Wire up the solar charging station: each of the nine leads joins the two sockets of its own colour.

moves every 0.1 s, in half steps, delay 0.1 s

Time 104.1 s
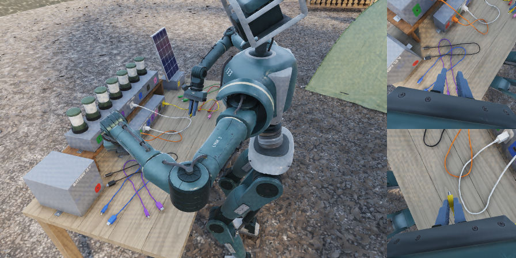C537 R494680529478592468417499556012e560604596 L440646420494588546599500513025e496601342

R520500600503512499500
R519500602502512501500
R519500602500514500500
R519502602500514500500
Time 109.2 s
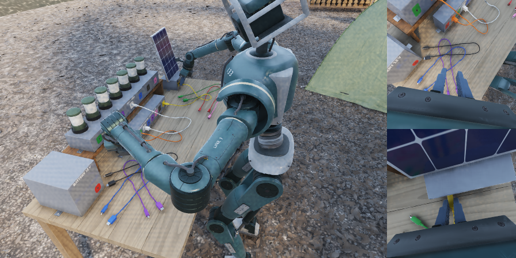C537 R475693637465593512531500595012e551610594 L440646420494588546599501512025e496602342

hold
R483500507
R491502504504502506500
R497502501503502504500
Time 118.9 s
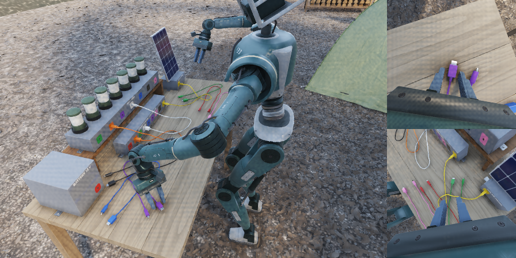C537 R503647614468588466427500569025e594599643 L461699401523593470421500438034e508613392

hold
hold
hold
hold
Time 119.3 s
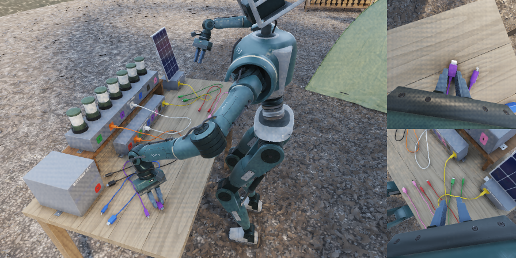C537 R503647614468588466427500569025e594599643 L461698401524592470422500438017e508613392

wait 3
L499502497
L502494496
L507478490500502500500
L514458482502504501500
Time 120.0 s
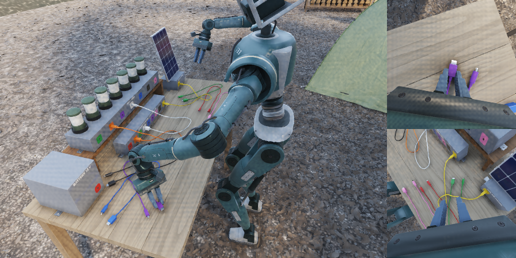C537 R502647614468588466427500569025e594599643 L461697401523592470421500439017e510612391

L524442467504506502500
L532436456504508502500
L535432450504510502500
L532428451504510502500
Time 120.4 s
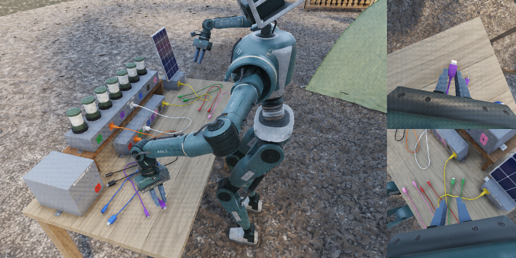C537 R502647614468588466427500569025e594599643 L467684393520594471418500443018e521603385

L529424452504510502500
L527422456504512502500e568472481
L525420456504512502500
L525420456504512502500
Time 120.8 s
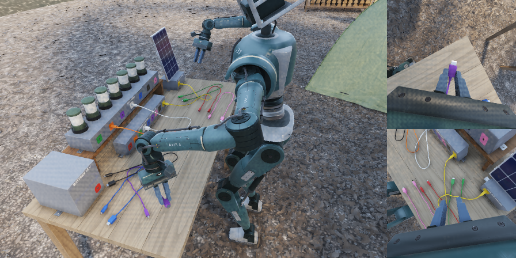C537 R502647614468588466427500569025e594599643 L473668383516595473413500450017e535597381

L523420456504510502500
L523420456504510502500
L524420458504512502500
L523424464504512502500
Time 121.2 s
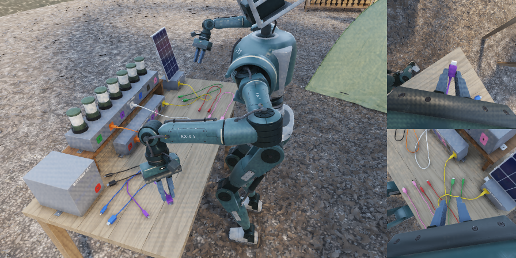C537 R502647614468588466427500569025e594599643 L478651374512596474409500458017e546593381

L516442486504514502500
L509464514504518500500
L502494553503522499500
L496520583502524501500e494508499
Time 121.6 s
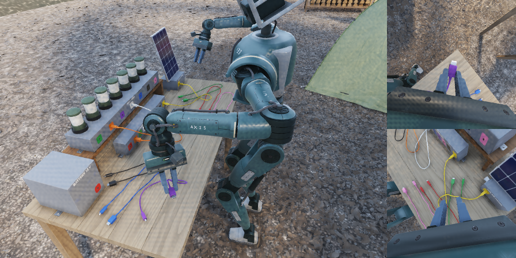C537 R502647614468588466427500569025e594599643 L480643377508597476405500469017e550592381

L490536603502528501500e480512499
L486540610504528500500e470514498
L489544613504528500500
L488542615504528500500
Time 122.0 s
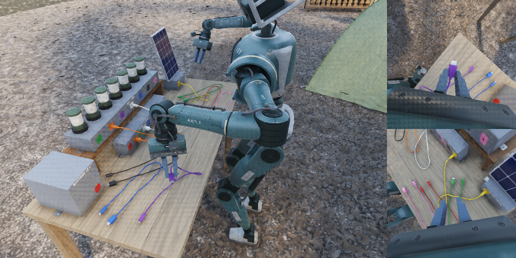C537 R502647614468588466427500569025e594599643 L478651399502597476401500489017e544594380

L489544613503528499500
L489542613503528499500
L489542613504528500500
L489540613504530500500
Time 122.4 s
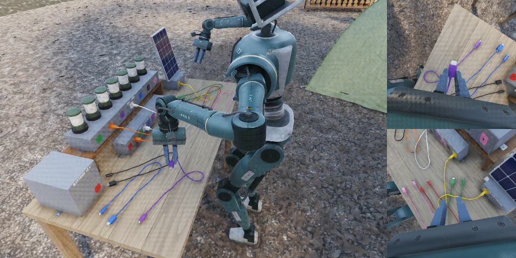C537 R502647614468588466427500569025e594599643 L475660422498597477400500509017e530598382

L491540614503532499500
L495536614503534499500
L501526615500538500500
L506518615499544502500
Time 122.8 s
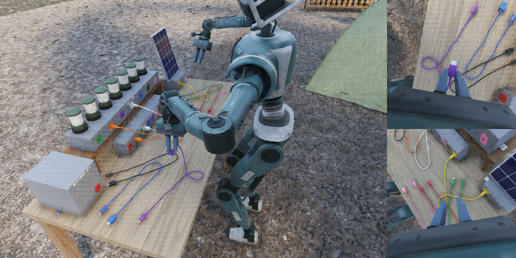C537 R502647614468588466427500569025e594599643 L474667446493598479406501533017e510607390

L511512618496548503500
L513510619496552503500e410538580
L516508618495552504500
L516506618495552504500
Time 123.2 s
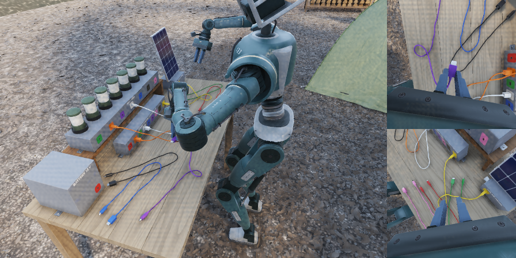C537 R502647614468588466427500569025e594599643 L476669470483597480424500565017e492615407

L517506621495552504500
L514508622497552505500
L517508621499554506500e448504615
L515508620500554504500e455482614
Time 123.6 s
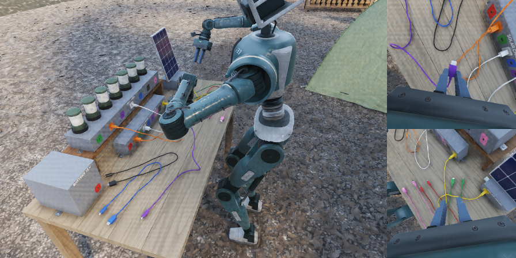C537 R502647614468588466427500569025e594599643 L480671495473595485453500588017e478621430

L511508618500552504500
L503508616500550504500
L485510607499548506500
L465512599500546504500
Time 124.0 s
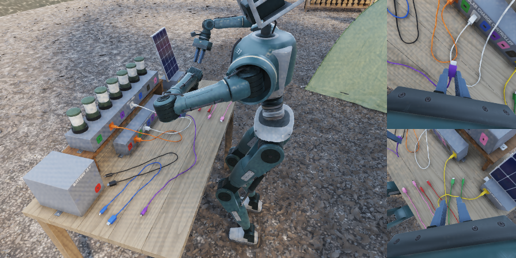C537 R502647614468588466427500569025e594599643 L480673519466594495488501599017e473619451

L447514590500544504500e495486549
L436514584503542504500e500498536
L434518576503538504500e502508530
L437526566501534503500
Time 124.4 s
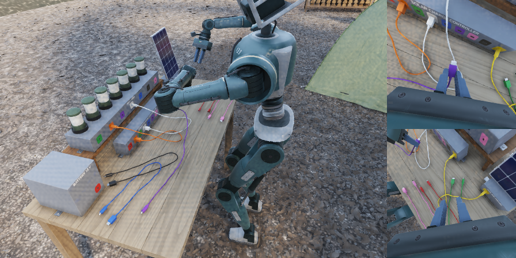C537 R502647614468588466427500569025e594599643 L468676537465593506518501598017e473619461

L443534549501524503500
L453544530501516503500
L462550508
L468550492
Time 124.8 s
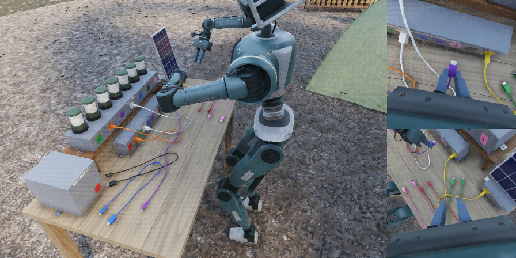C537 R502647614468588466427500569025e594599643 L458685544464593510531501595017e474622465

L472538481
L477528470
L479516467
L481512468
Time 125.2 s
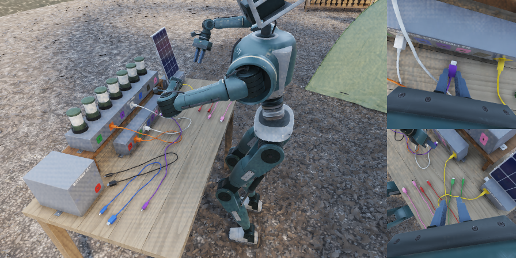C537 R502647614468588466427500569025e594599643 L453691539464593511530501595017e475625460

L483508476
L487504482e497492487
L489502487
L490502493
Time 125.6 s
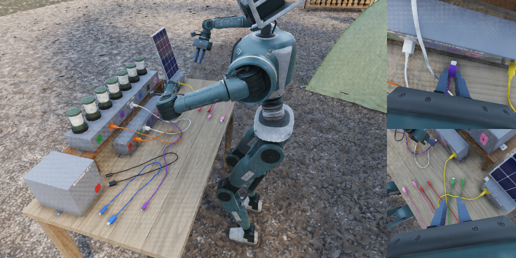C537 R502647614468588466427500569025e594599643 L450692535464593511530501595017e474624457

L495502497
hold
hold
R500500500500500500540
R500500500500500500540
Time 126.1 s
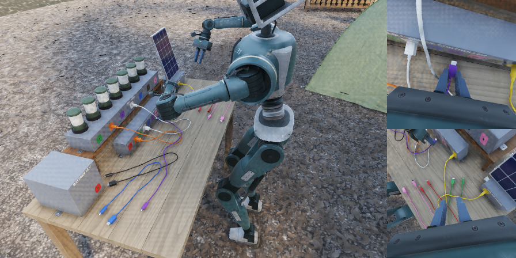C537 R502647614468588466427500569025e594599643 L449692535464593510530501595017e474624456

R500500500500500500540
R500500500500500500537
hold
hold
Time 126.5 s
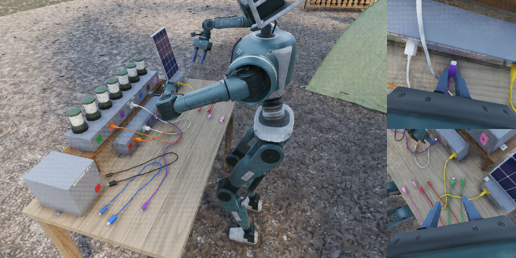C537 R502647614468588466427500569060e594599643 L449692535464593510530501595017e474624456

hold
hold
hold
hold
L498498499497500492500
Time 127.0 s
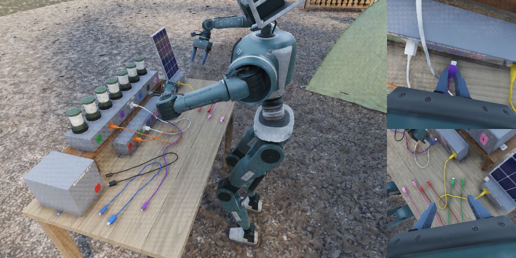C537 R502647614468588466427500569075e594599643 L449692535464593510530501595017e474624456

L498496499495500484500
L495492502492500476500
L490492502491500473500
L482492504493500478500
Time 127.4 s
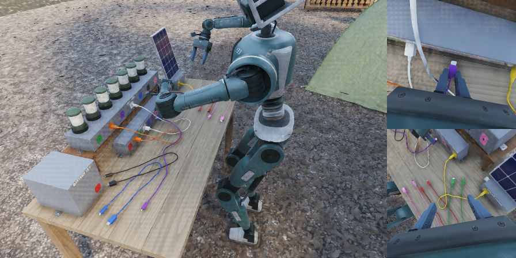C537 R502647614468588466427500569075e594599643 L448691535479598506530501595017e474623460

L476498508497500489500
L474500507
L476500508
L473500509501500503500
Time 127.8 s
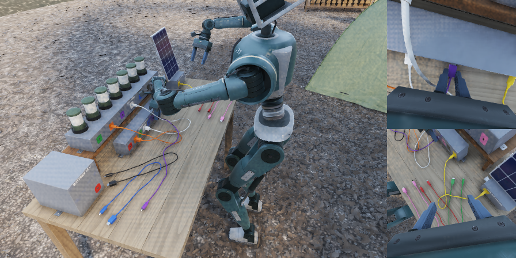C537 R502647614468588466427500569075e594599643 L444690536484599504531501595017e474623464

L466502509502500505500
L463502510503500508500
L461502511505500512500
hold
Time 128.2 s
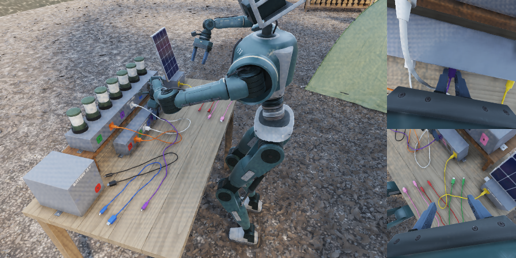C537 R503646614467588466427499569075e594599643 L442690537485599504531501595017e474623466

hold
L468500510
L468500510504500509500
hold
hold
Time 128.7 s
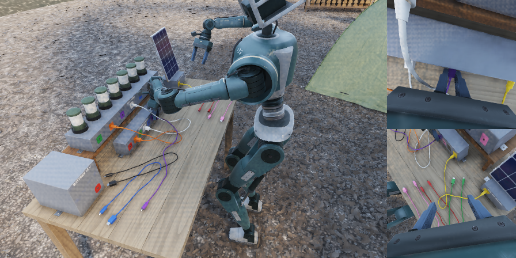C537 R503646614467588466427499569075e594599643 L442690537485599503531501595017e474623466

L477500506504500509500
L487500504504500506500
L496498500
L503498499504500502500
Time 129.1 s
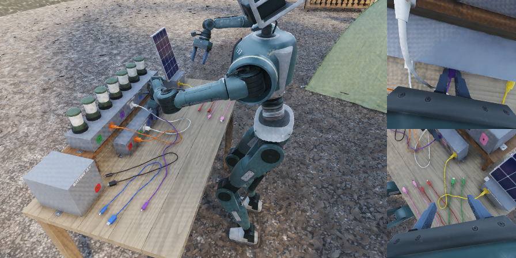C537 R502647614468588466427500569075e594599644 L442690537484599504531501595017e474623465

L505498498
hold
hold
L497498501
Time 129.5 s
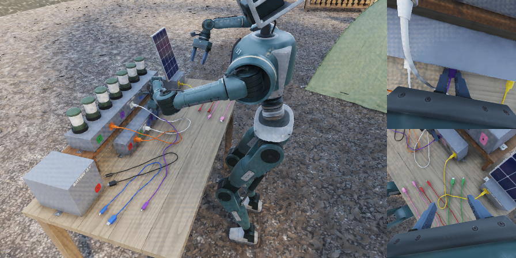C537 R502647614468588466427500569075e594599644 L442691537483598505531500595017e474623464

L493500501e498492508
L496500500
L498500499499500502513
L501500498
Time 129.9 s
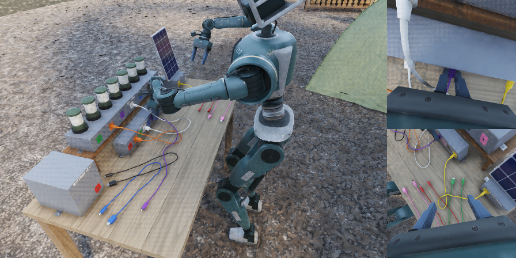C537 R502647614468588466427500569075e594599643 L442690537484599505531500595018e474622465

hold
hold
hold
hold
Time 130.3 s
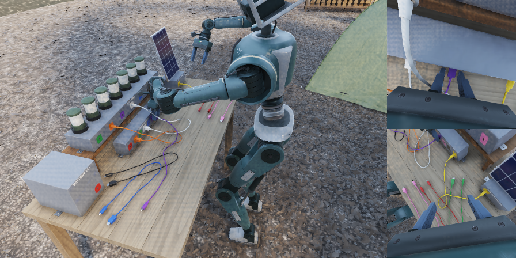C537 R502647614468588466427500569075e594599643 L442690537484599505531501595030e474622464

L500492500
L503480499
L508458497
L512438495
L514422494
